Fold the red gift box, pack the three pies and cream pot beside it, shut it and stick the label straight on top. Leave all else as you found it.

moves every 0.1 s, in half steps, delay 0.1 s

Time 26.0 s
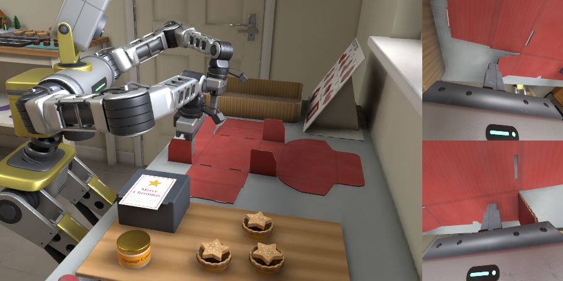C523 R489622497496599515473513405000e464564422 L504611553487598484474481405000e467556619

L479494422468502510500
L479514422473502508500e516516488
L482512431475500506500e514514490
L483526439481500505500e516518486
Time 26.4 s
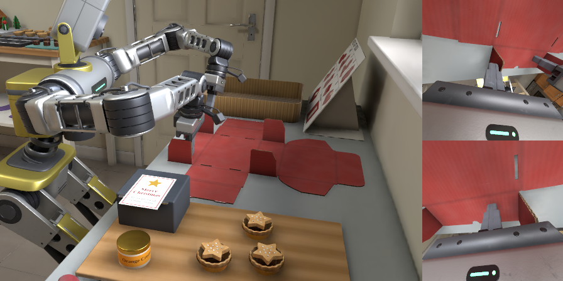C523 R489622497496599515473514405000e464564422 L500609538481592465475461412000e470559617

L485540447487500504500e516520486
L489542462
L495538477
L498526488
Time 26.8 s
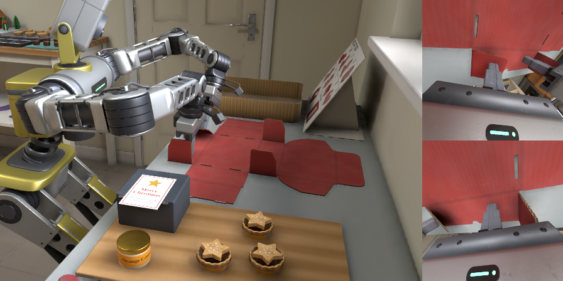C523 R489622497496599515473514405000e464564422 L497617528479588458476453415000e473562613

L501516496
L503496505502500498500
L504476513508500497500
R479500507499500504500 L510458530517500494500
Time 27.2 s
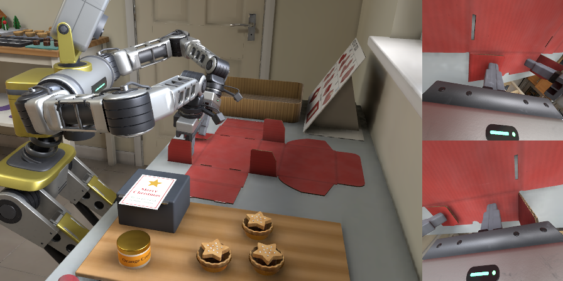C523 R489622497496599515473514405000e464564422 L497618528480589459476455414000e473561613

R450484511495500507500 L515448549525500494500
R426468507493498509500 L538456542528498490500e497456481
R426458497491498509500 L570474518524498487500e513462455
R436468468490500511500 L581490484522498487500
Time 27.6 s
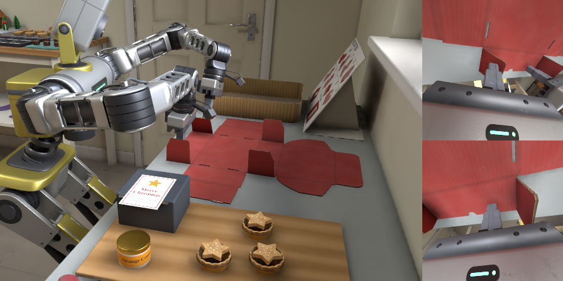C523 R478617499492599511473509404000e464559423 L503609536486596475474472408000e473553609

R449484436488500512500e466488459 L567496455520498487500
R467494439491500509500 L543498429520500487500
R486498470 L522498416520500489500
L513498411518500490500
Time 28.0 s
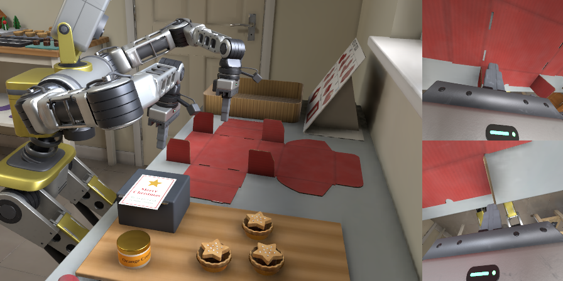C523 R468613488486599504473500404000e458558416 L516608525494599490473488404000e480550588

L511498409516500490500
L506498432511500492500e500492415
L501500468
hold
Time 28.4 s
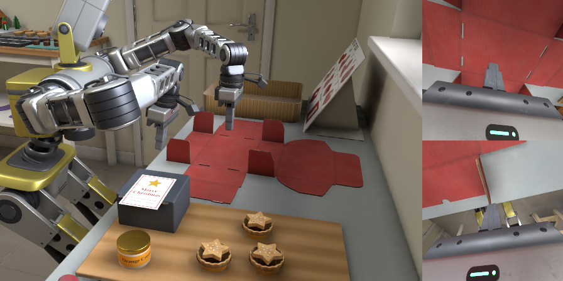C523 R468614488485599504473500404000e458558416 L517607509500600500473500404000e481548571

hold
L500504500500500500540
R500504500 L496524499500502500540
R502506500 L494544499500502500540
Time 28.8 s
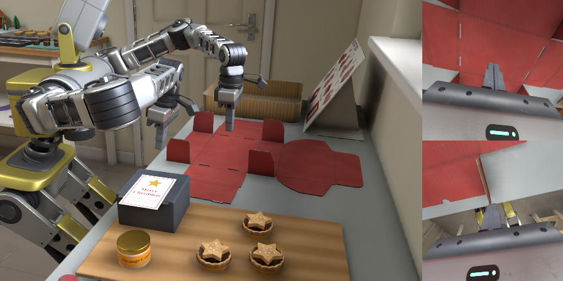C523 R468613488485599504473500404000e458558416 L517608509500600500473500404031e481549571

R504506499500502500500 L496554501500502500540
R502506498 L498550500500502500540
R502508500 L500544500500500500527
R504506501500502502500 L500536500
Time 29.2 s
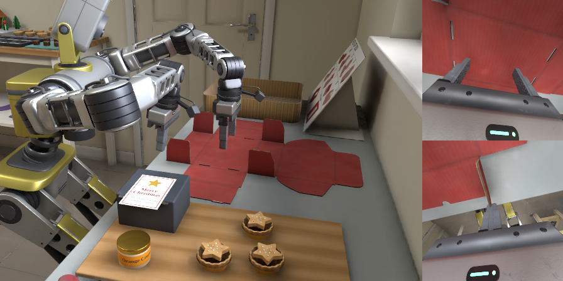C523 R469615488485599504472500404000e458559416 L516618509500600500471500404107e483554572

R508500497 L500530500e502506498
R513494496500500500500 L500526500
R519484495502500498500 L500526500
R525472494505500497500
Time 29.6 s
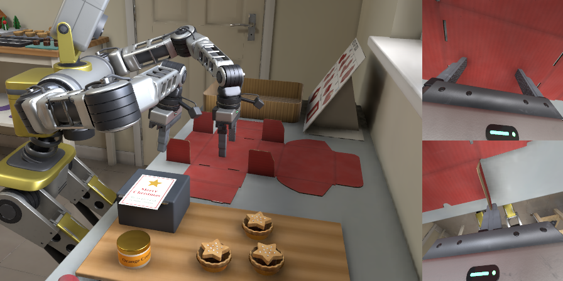C523 R471614488485599504472500404000e458559416 L516622509501600500472500404108e483554572

R534464491505500497500
R542462488505500495500
R552468487505500495500
R557474486505500495500
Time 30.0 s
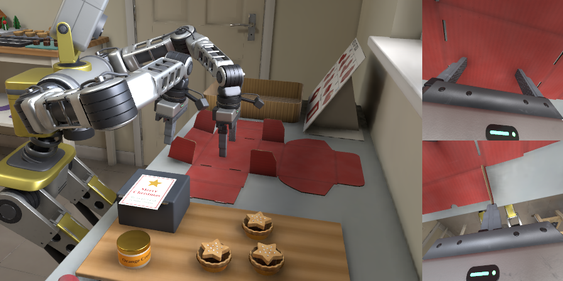C523 R477607486487599508472504404000e457557415 L517622509501600500472500404107e483554572

R565486483505502493500e498496500
R565498483505502493500
R563512483505502495500
R557522484505500497500
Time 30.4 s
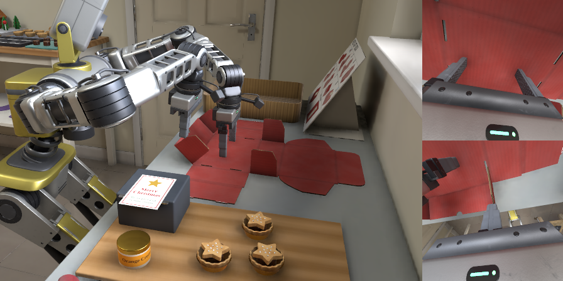C523 R488601483491599512472509405000e457557415 L517622509501600500472500404107e483554571

R548530487503500496500
R531532492
R496516501498500498500
R462500511495500495500
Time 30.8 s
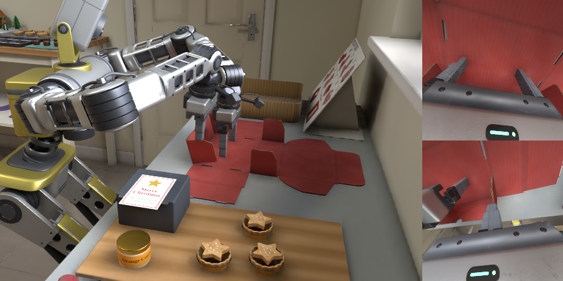C523 R497603481494599514472512405000e458558415 L517622509501600500472500404107e483554572

R433490518491502493500
R427484518489502492500
R472480482489500490500e477476489
R528482446491500491500
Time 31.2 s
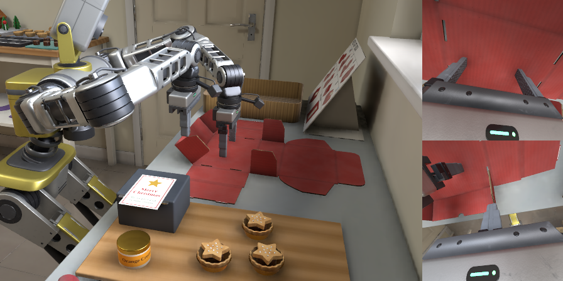C523 R484599484501600507472507404000e454554414 L517622509501600500472500404107e483554571

R570492437493502491500
R588500452495500493500
R596506466495500493500
R597508472495500493500
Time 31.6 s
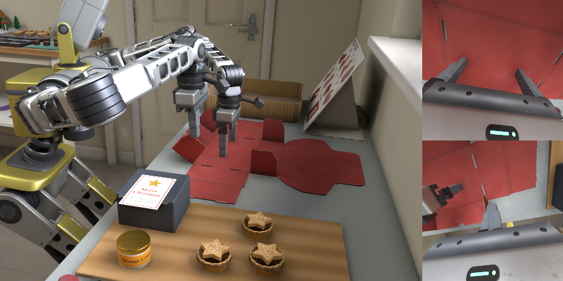C523 R499598472507600503472505404000e454555413 L517622509501600500472500404107e483554572

R599508474493500493500e528500530
R600508476493500493500e529498537
R600510476495500491500e531500539
R600512476495500491500
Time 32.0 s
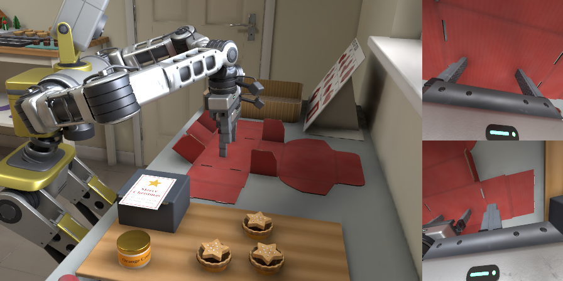C523 R519599467512599499472502404000e461556421 L517622509501600500472500404107e483554572

R600510476495500491500
R600510480495500491500
R600512496495500491500
R593512514496500489500
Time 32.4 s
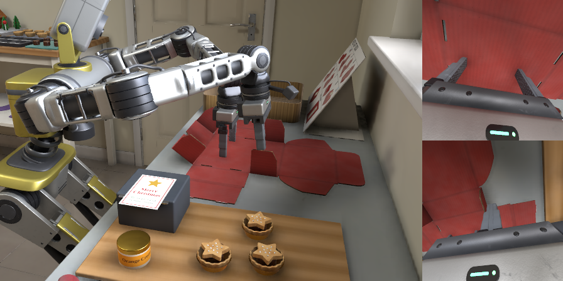C523 R540601462517598495471501404000e469558433 L517622509501600500472500404107e483554572

R558510517
R523504507499500496500
hold
hold
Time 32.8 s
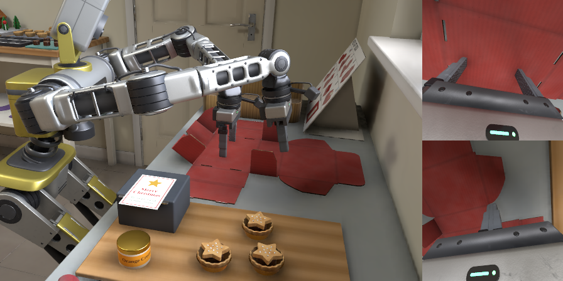C523 R550602464521598494471500404000e472559441 L517622509501600500472500404107e483554572

hold
hold
R504504501
R506506501
hold
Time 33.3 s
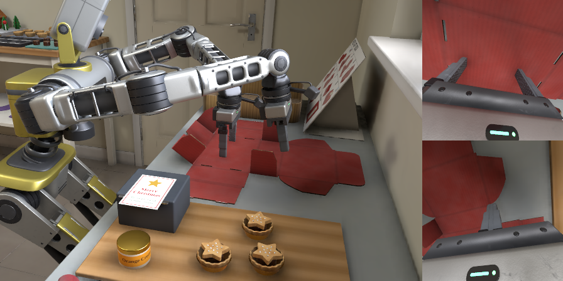C523 R550602464522597494471500404000e472560441 L517622509501600500472500404107e483554572

hold
hold
R502518500
R502536502500498500500
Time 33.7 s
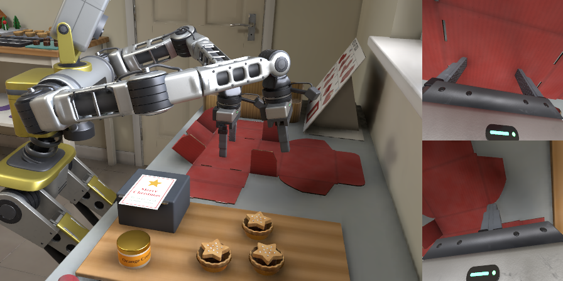C523 R550603464522597494472500404000e472560441 L517622509501600500472500404107e483554572

R504544503
R504542503500498500500
R504542503
R502540502500498500500
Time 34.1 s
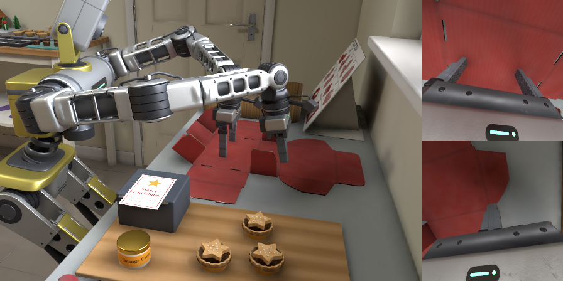C523 R550612465522597494473500404000e473564439 L517622509501600500472500404107e483554572

R495524503
R487504504
R483484506502500498500
R479472507
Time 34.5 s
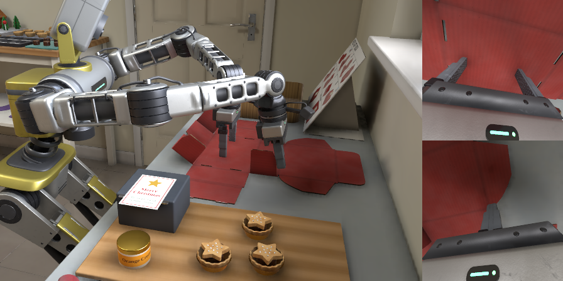C523 R548613466523597495474501404000e472564436 L517622509501600500472500404107e483554572

R470464510505500497500
R462462513505500495500
R451468515507498497500
R447476518506500499500
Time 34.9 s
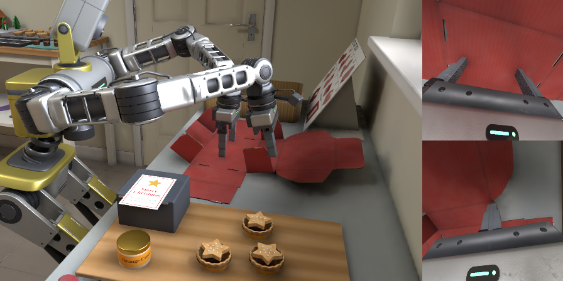C523 R541605468528596497474505404000e467560428 L516622509501600500472500404107e483554572

R443488520506500499500
R440500522506500499500
R443514520506500501500
R449524519506498501500e480500473
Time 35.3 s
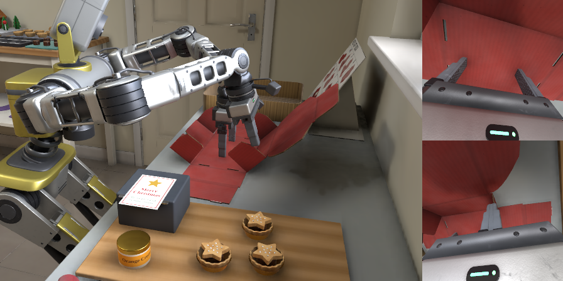C523 R529601471532595501474510404000e461558420 L516622509501600500472500404107e483554572

R460532514504498501500
R468534511504500503500
R483530506
hold
